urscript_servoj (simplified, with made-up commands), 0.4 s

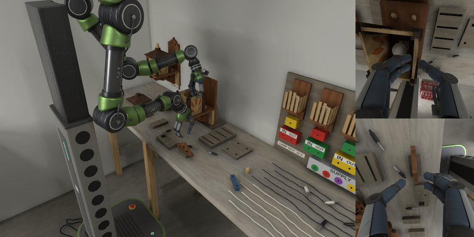R joints -11 -23 111 -10 -49 -166, 380 -181 935, 1 0 -100, -100 0 -1, 37, tips 0 -28 145, 12 26 146, -12 26 146. L joints -26 24 81 30 -89 119, 560 -58 1066, 1 10 -100, 0 -100 -10, 15, tips 0 16 145, 12 -15 146, -12 -16 147. Torso joints 824. Base. Camera -338 -1136 1711, 50 71 -50, 81 -59 -3
right: servoj([-0.1848, -0.4002, 1.9436, -0.1683, -0.8516, -2.8894])
right: rq_move(181)
right: set_thumb([0.000, -0.028, 0.145])
right: set_index([0.012, 0.026, 0.146])
right: set_middle([-0.012, 0.026, 0.146])
left: servoj([-0.4490, 0.4250, 1.4202, 0.5318, -1.5524, 2.0823])
left: rq_move(225)
left: set_thumb([0.000, 0.016, 0.145])
left: set_index([0.012, -0.015, 0.146])
left: set_middle([-0.012, -0.016, 0.147])
set_torso([0.824])
set_base([0.000, 0.000, 0.0000])

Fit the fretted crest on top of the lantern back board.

right: servoj([-0.1565, -0.3902, 1.8592, -0.1370, -0.7720, -2.9251])
left: servoj([-0.3406, 0.3934, 1.5912, 0.5070, -1.6368, 2.2520])
left: rq_move(223)
left: set_thumb([0.000, 0.017, 0.146])
left: set_index([0.012, -0.016, 0.147])
left: set_middle([-0.012, -0.016, 0.146])
set_base([0.000, 0.000, 0.0002])
